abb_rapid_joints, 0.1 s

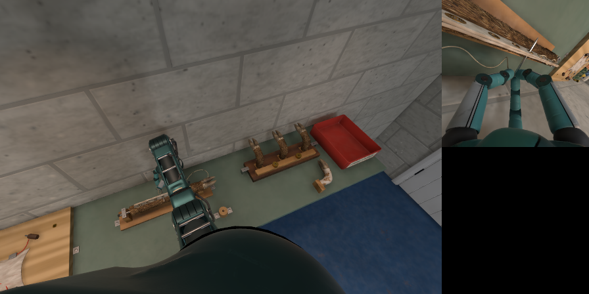R joints -44 30 69 -8 -100 -87, 373 369 100, -34 40 -85, -53 66 53, 4, tips 0 -12 153, 8 4 153, -8 5 153. Torso joints 794. Base. Head 17 54. Camera 101 22 860, 56 17 -81, 30 -96 0
MoveAbsJ [-44.0,29.7,68.7,-8.0,-99.5,-86.7], vmax, fine, tool0;
g_MoveTo 3.5;
Set_thumb [0.0,-11.8,153.4];
Set_index [7.7,4.4,153.2];
Set_middle [-8.3,4.8,152.7];
Set_torso [794.1];
Set_base [0.0,0.0,0.0];
Set_head [17.2,53.9];

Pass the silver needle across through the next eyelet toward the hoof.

MoveAbsJ [-44.1,27.1,72.9,-8.0,-101.7,-86.8], vmax, fine, tool0;
g_MoveTo 0.0;
Set_thumb [0.0,-4.8,150.4];
Set_index [6.0,3.8,152.7];
Set_middle [-6.8,4.5,152.0];
Set_base [-0.1,0.0,0.0];
